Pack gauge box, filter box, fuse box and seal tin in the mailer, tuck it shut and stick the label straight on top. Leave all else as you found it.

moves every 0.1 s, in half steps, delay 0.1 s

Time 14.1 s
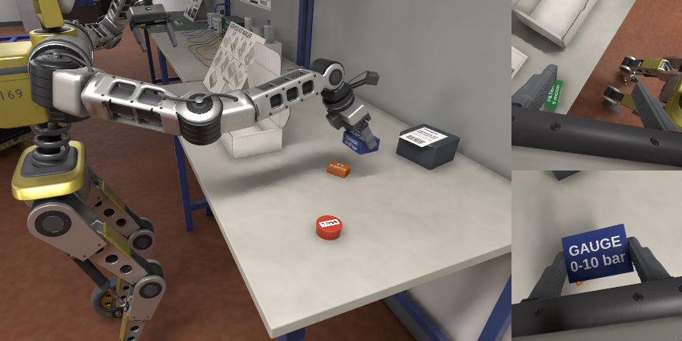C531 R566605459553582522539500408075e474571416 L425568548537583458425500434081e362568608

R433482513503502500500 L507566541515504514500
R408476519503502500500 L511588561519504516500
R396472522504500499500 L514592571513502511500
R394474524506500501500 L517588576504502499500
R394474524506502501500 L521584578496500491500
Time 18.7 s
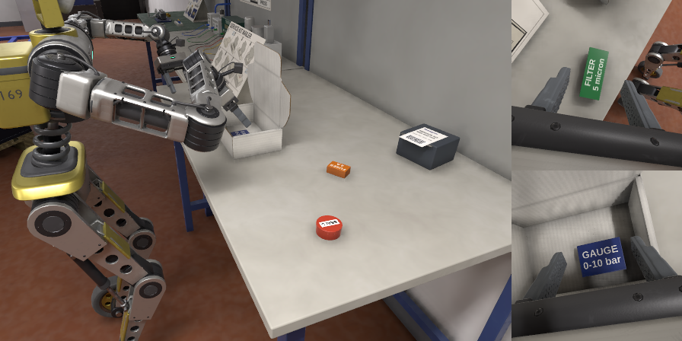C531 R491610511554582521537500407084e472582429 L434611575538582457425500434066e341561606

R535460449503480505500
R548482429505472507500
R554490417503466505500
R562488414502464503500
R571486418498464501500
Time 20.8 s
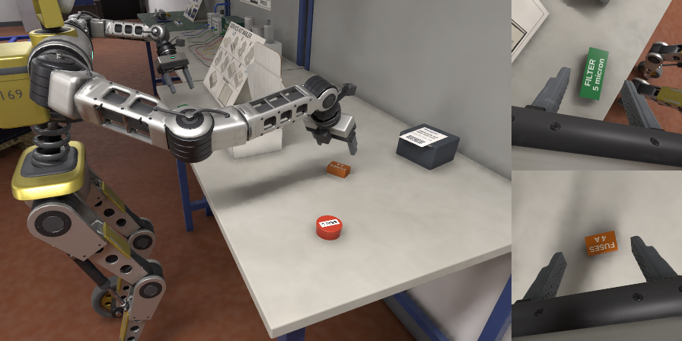C531 R553613464535582545579500439084e470575406 L434611575538582457425500434066e341561606

R503514505500500500505
R506530508
R509548513500500500497
R512556516
R512558516
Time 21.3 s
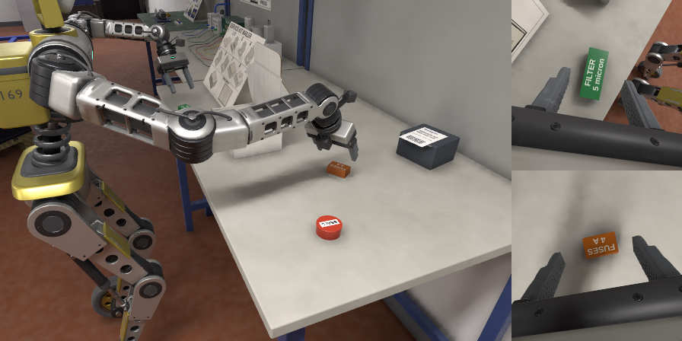C531 R555619466535582545579500439086e471577409 L434611575538582457425500434066e341561606

R510554515
R508540511
R505526507
R502514503
hold
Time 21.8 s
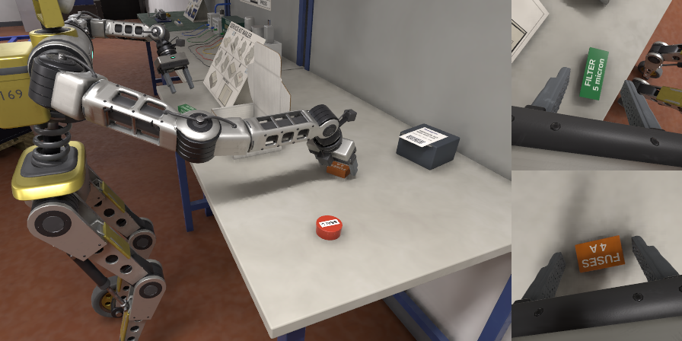C531 R557632469535582545579500439086e471581417 L434611575538582457425500434066e341561606

hold
hold
hold
R502498499500500500460
hold
R500500500
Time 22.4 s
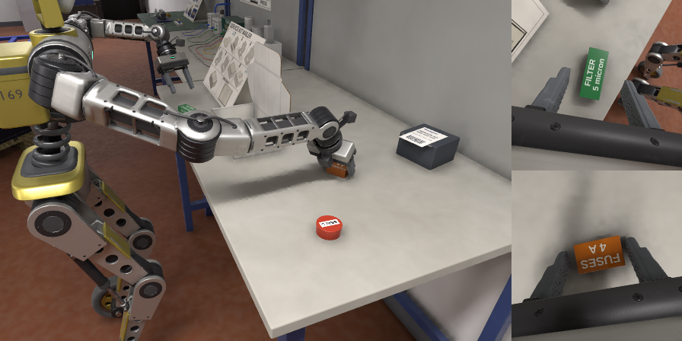C531 R557632469535582545579500439057e471582417 L434611575538582457425500434066e341561606

hold
R500498500
R500478500
R497454500
R490434500503502500500
R480428499507508503500
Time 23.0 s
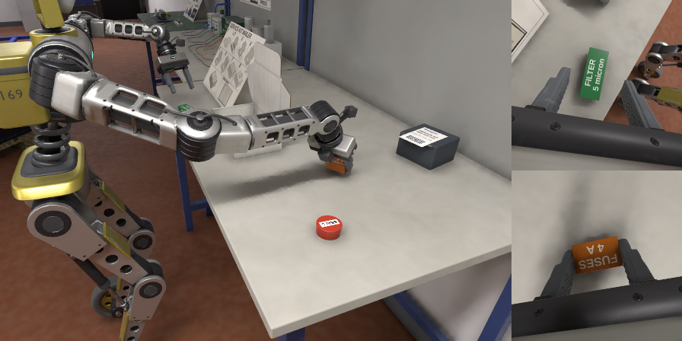C531 R557627469535582545579500439054e472580415 L434611575538582457425500434066e341561606

R457442494513518505500
R433464491517526507500
R415472494520530508500
R404470502522532507500
R396468515516530506500
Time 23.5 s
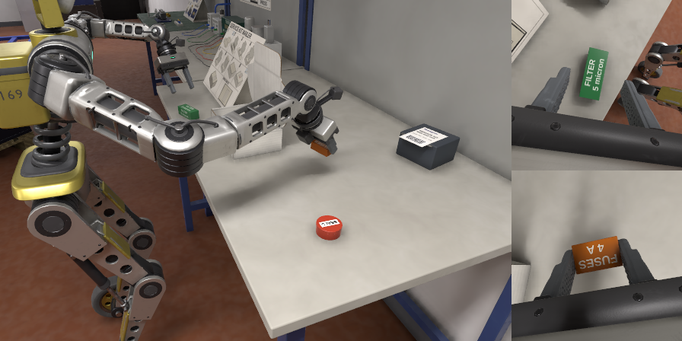C531 R543613468541578548566511426054e465578396 L434611575538582457425500434066e341561606

R397466531508526501500
R404466548499520498500
R412466562493512497500
R418470575490508497500e537500555
R426480586488508496500e548502581
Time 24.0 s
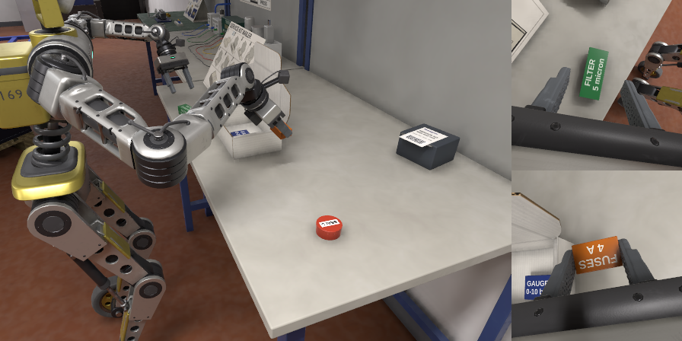C531 R516603478551575542548515414054e461577389 L434611575538582457425500434066e341561606

R435490595489508498500
R441500600488508501500
R448508603490506503500
R452510605491506501500
R456514604492506503500
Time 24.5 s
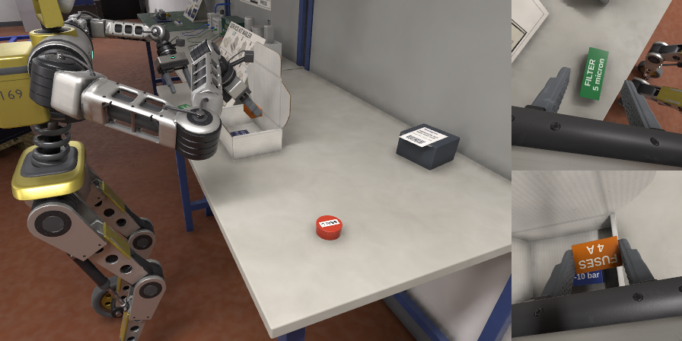C531 R498601504554579530542506409054e472579418 L434611575538582457425500434066e341561606

R459518605492506503500e501486622
R465518593494506502500e497470603
R474512567497504502500
R486506539
R494504516500500503500
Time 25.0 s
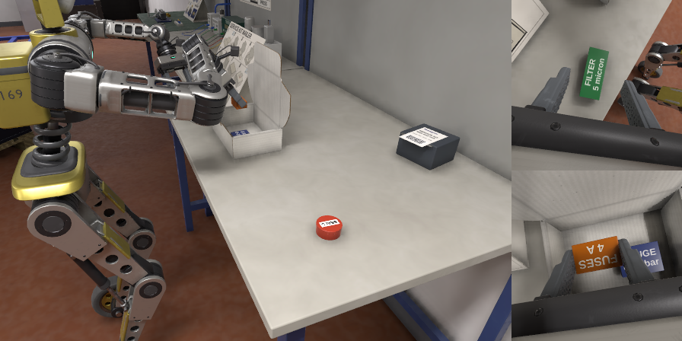C531 R487606529554581521536500407054e472575448 L434611575538582457425500434066e341561606

hold
hold
hold
R515508504 L502514496
R533516511 L505530494
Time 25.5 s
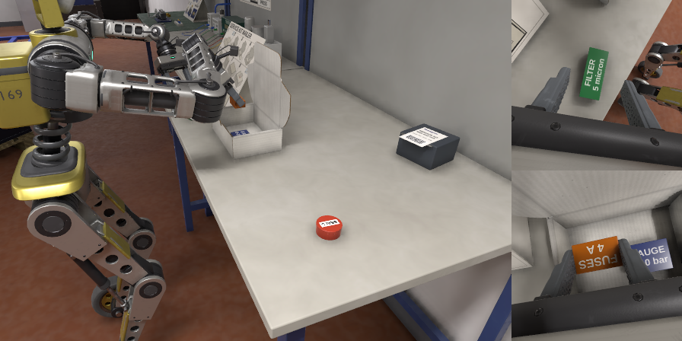C531 R487606531553582521536500407054e472575451 L434612575538582457425500434066e341561606

R551528520 L509548491500502500500
R562540525500500497500 L511558487
R550554519 L512558486
R527566510 L511552487
R511570505 L507540490
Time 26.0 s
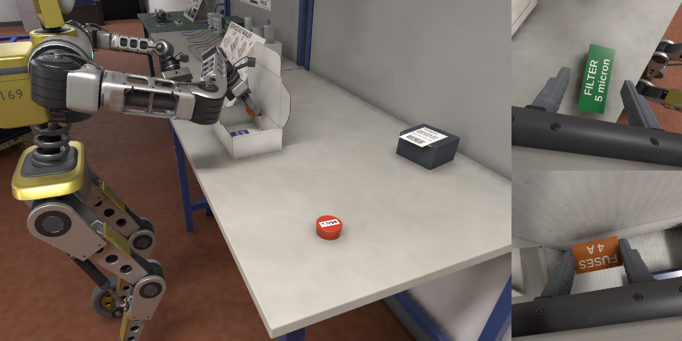C531 R500617536554582521536500407054e470578453 L436626572538582457424500435066e344571605

R503566500 L504528492
R500548500 L502514496
R499532498 L500504500
R500514500
hold
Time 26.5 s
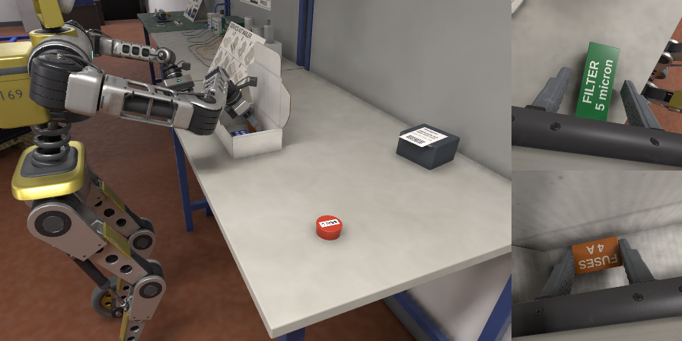C531 R500631537554582521536500407054e468584453 L437631571538582457425500434066e346576605

hold
hold
R498500501500500500515 L500500500500500500460
R498500501500500500509
hold
hold
